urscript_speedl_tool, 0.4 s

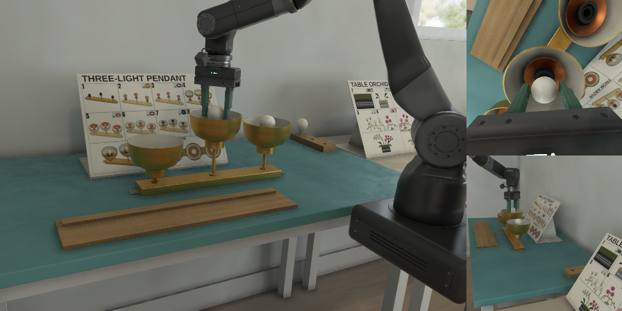R -33 221 1107, 0 100 0, -93 0 36, 51. Base. Camera 416, 2 29 96, 100 -6 0

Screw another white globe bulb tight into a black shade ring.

speedl(in_tool([-0.001, -0.001, 0.000, 0.01, 0.00, -2.22]), a=5)
rq_move(136)
set_base([0.000, 0.000, 0.000])
